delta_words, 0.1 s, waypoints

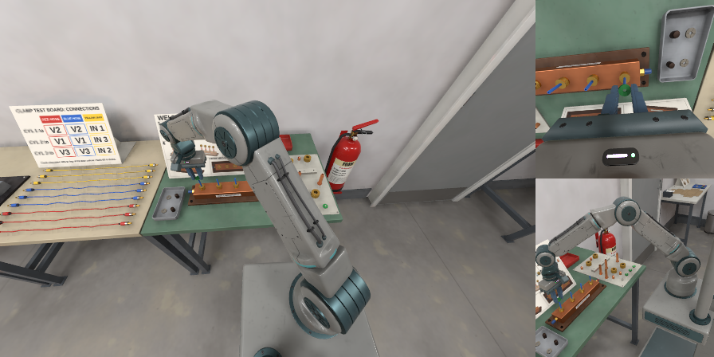R -290 553 481, 0 100 0, -100 0 -7, 21. Base. Head -2 50. Camera 678, 0 76 65, 100 0 0

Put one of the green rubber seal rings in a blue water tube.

R down 2 tipaway 0 close 21 B500500500 E501500
